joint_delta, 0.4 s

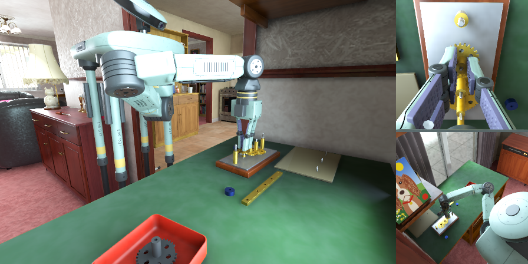R joints 54 110 -76 119 -66 92 -22, 614 69 878, 0 0 -100, -100 -1 0, 12. Torso joints 551. Base. Camera 931 -485 1083, -67 70 -25, 72 69 -1

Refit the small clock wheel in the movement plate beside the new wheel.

R500495492505492494502495 B500500500
